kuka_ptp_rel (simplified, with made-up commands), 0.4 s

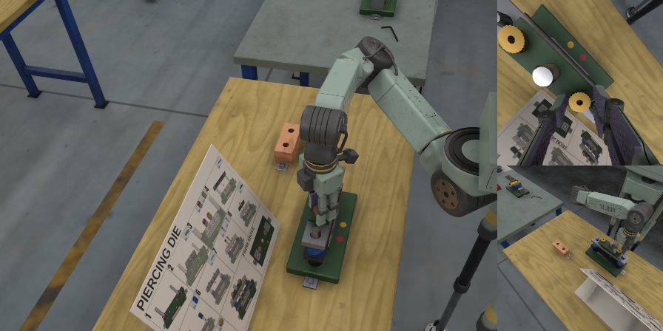R joints 48 106 -59 128 -58 103 -136, 518 112 178, -1 -1 -100, -70 71 0, 36. Torso joints 591. Base. Camera 392 777 1048, 27 -63 -73, -95 -30 -8

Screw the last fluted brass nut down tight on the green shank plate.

PTP_REL {A1 0.92, A2 1.54, A3 -0.49, A4 -0.13, A5 0.74, A6 -1.40, A7 -6.84}
GRIP(0.0)
SET_torso({t1 -1.0})
